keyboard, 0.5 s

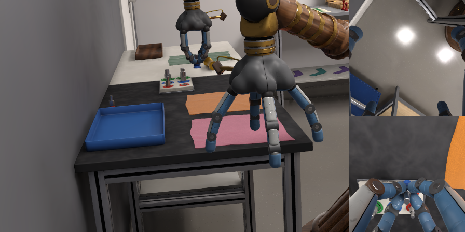R 52 346 1895, 1 100 0, -68 1 -73, 13, tips 0 -15 178, 16 0 178, 0 17 178, -18 0 178. L 151 364 1004, 0 100 0, -2 0 100, 195, tips 0 110 179, 110 0 179, 0 -110 179, -110 0 179. Base. Camera 1255, -3 28 96, 100 9 0

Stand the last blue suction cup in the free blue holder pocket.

R> a101 f18 w34 x13
